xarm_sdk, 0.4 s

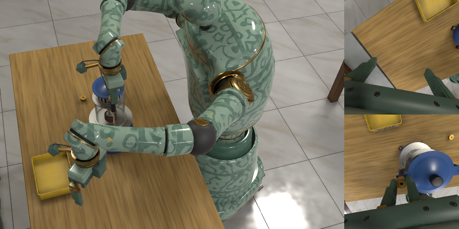R 485 120 293, 0 0 -100, 7 -100 0, 22. L 606 420 289, -1 -1 -100, -66 -75 2, 110. Base. Camera 636 1118 1361, -22 -62 -75, -96 28 5
right.set_servo_cartesian([485.3, 119.8, 293.0, 179.9, 0.2, 4.1])
right.set_gripper_position(172)
left.set_servo_cartesian([606.2, 419.7, 288.6, 179.1, -0.2, -41.2])
left.set_gripper_position(850)
base.move(0.0, 0.0, 0.0)

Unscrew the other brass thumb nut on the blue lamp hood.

right.set_servo_cartesian([486.4, 119.7, 293.5, 179.9, 0.2, 19.3])
right.set_gripper_position(280)
left.set_servo_cartesian([606.4, 419.3, 288.6, 179.1, -0.1, -41.2])
base.move(0.2, 0.2, 0.0)
